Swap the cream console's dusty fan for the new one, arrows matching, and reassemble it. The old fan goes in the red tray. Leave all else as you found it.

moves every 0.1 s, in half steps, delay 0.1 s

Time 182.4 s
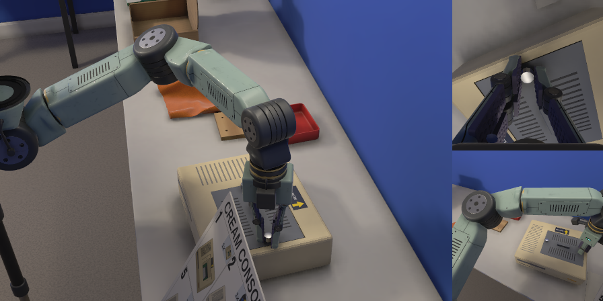C537 R513707462500600500402500518014e464654537

R500500500500614500500
R502500500500618500500
R502500500500620500500
R502500500498620500500
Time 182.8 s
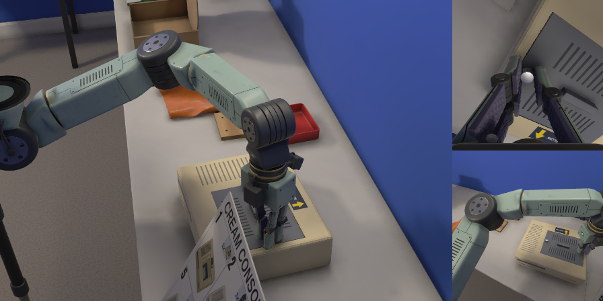C537 R513707462500600501444500583013e466659537

R502500500498622500500
R502500500500618500500
R502500500500620500500
R502500500500622500500
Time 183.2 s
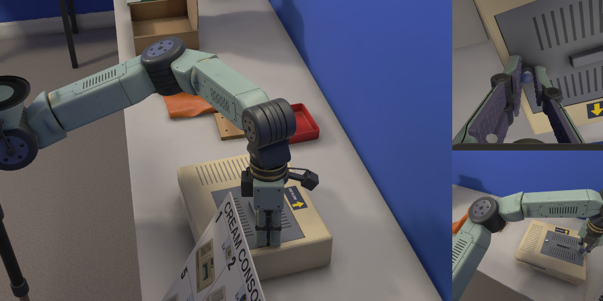C537 R513707462500600500526500596013e467662537

R502500500500618500500
R502500500498620500500
R502500500498620500500
R500500500500614500500
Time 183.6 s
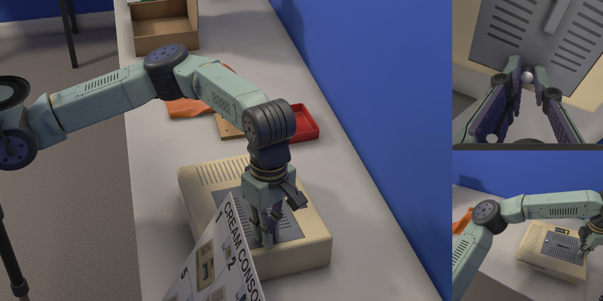C537 R514707462500600500590500544013e468665537

R500500500500574500500
hold
R500500500500504500500
hold
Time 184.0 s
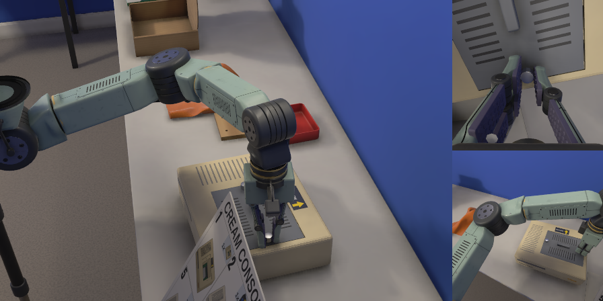C537 R514708462500600500600500503013e468666537

R500500500500500500510
R500500500500498500509
R500500500500490500500
R500500500500450500500
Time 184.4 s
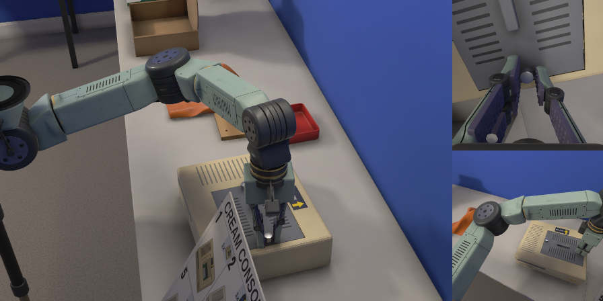C537 R514707462500600500600500504023e468666537

R500500500500410500500e500496500
R500500500500386500500
R500500500500382500500
R500500500500382500500
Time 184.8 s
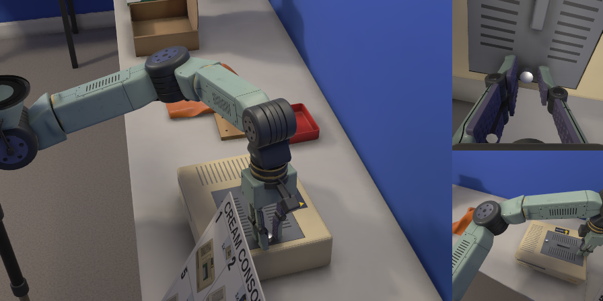C537 R514708462500600500579500562022e468665537

R500500500500382500500
R500500500500384500500
R500500500500382500500
R498500500500382500500
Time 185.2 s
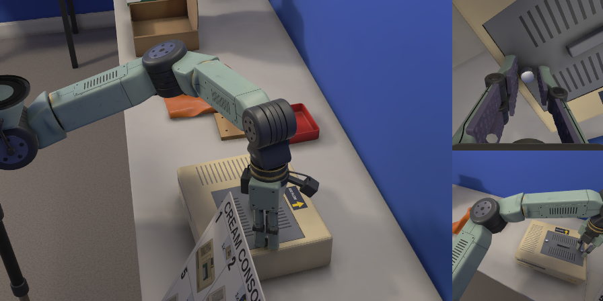C537 R514708462500600500506500600022e467661537

R498498500500382500500
R500498500500382500500
R500500500500384500500
R500500500500382500500e494484499
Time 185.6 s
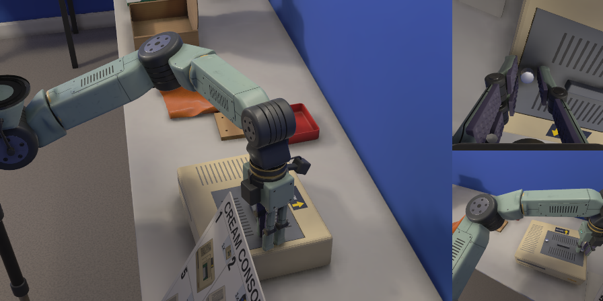C537 R514707462500600500430500571022e465656537

R500500500500390500485
R500500500500428500500
R500500500500468500500
R500500500500490500500
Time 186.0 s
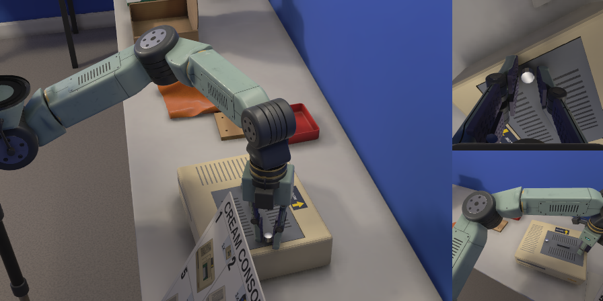C537 R513708462500600500401500516015e464654537

R500500500500504500500
R500500500500546500500
R500500500500590500500
R500500500500614500500
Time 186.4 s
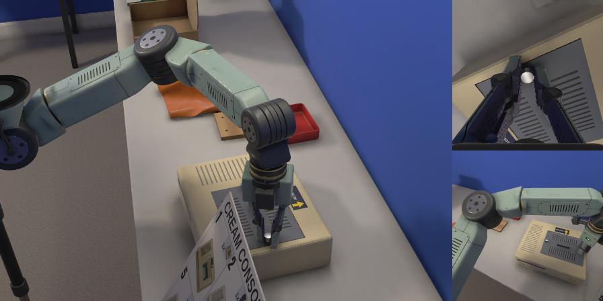C537 R513708462500600500406500534013e465656537

R502500500500620500500
R502500500500622500500
R502500500500618500500
R502500500500620500500
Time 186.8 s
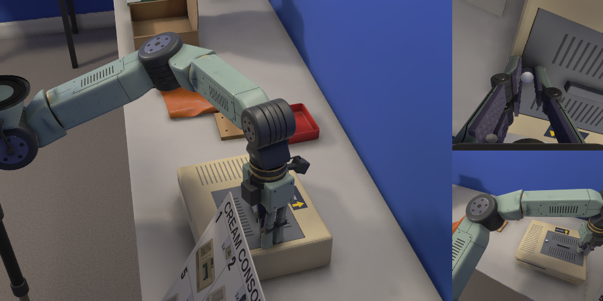C537 R513708462500600500464500593013e466660537

R502500500500618500500
R502500500500622500500
R502500500500622500500
R502500500500618500500
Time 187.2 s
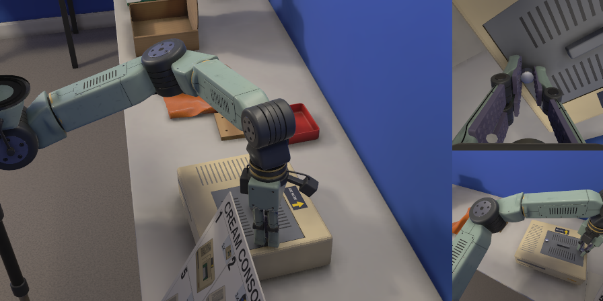C537 R514708462500600500546500589013e467663537

R502500500500620500500
R502500500500620500500e506524499
R500502500500612500500e504512499
R500502500500572500500
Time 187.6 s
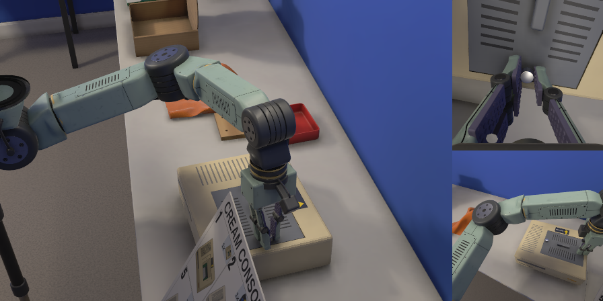C537 R514708462500600500597500525014e468666537

R500502500500530500500
hold
hold
R500502500500500500518
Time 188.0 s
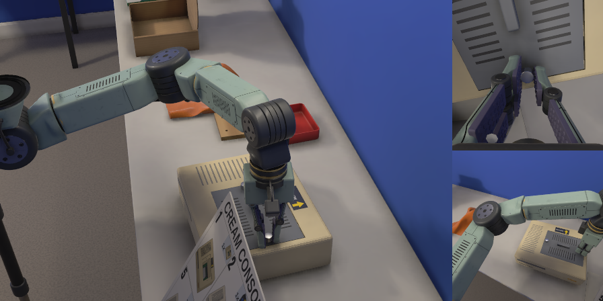C537 R514708462500600500600500503013e468666537

hold
hold
hold
hold
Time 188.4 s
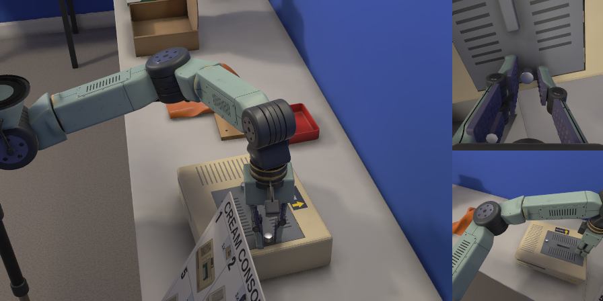C537 R514708462500600500600500503029e468666537

hold
hold
hold
R500474500
R500444500500500500540
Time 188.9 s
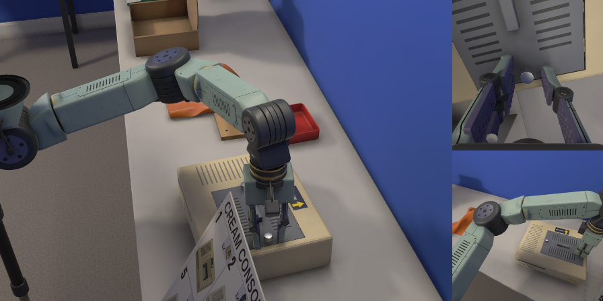C537 R514706462500600500600500503031e468666537

R500418500500500500540
R500412500500502500540
R500426500500502500540
R500448500500500500540
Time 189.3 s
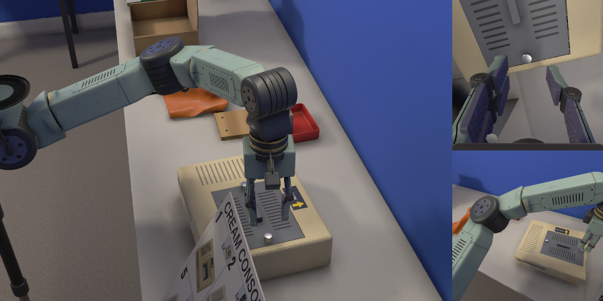C537 R514690462500600500600500502053e466657533

R500472500500500500540
R500492500502500500534
hold
hold
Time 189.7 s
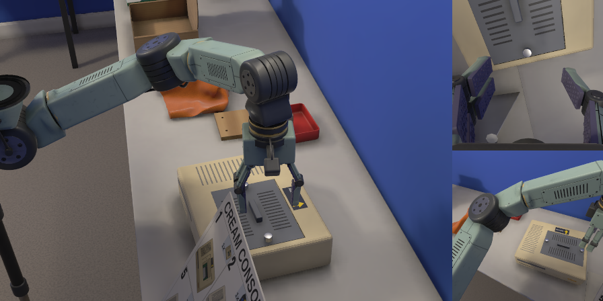C537 R514686462500600500600500502088e466655532

hold
hold
R500500500
hold
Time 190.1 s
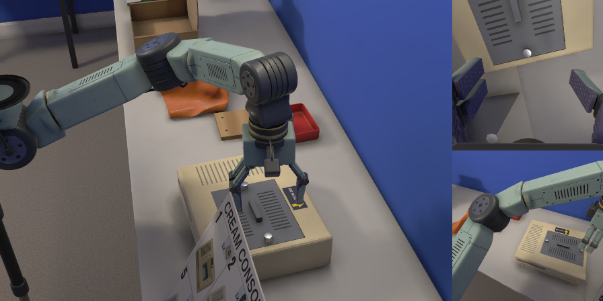C537 R514686462500600500600500502095e466655532

hold
hold
hold
hold
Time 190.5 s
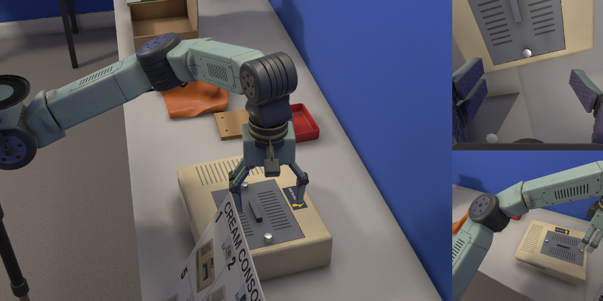C537 R514686462500600500600500502095e466655532

hold
hold
hold
hold
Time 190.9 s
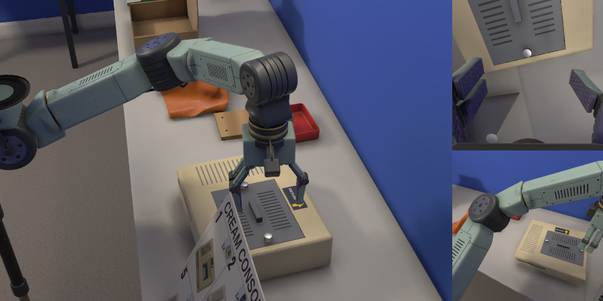C537 R514686462500600500600500502095e466655532

done
